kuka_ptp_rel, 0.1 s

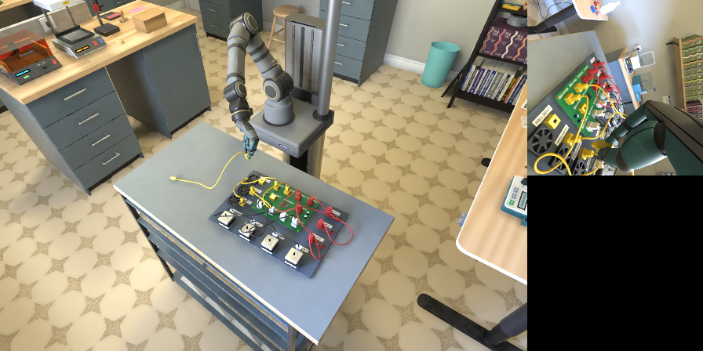R joints 90 34 109 130 3 21 -82, 432 142 999, 46 5 -88, 15 98 13, 2, tips 14 29 105, 14 48 106, 5 38 52. Torso joints 509. Base. Camera 1008 718 1758, -51 -45 -73, -62 78 -5

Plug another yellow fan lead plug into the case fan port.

PTP_REL {A1 -1.83, A2 -0.95, A3 -0.22, A4 0.57, A5 -1.16, A6 -0.91, A7 -1.13}
GRIP(0.0)
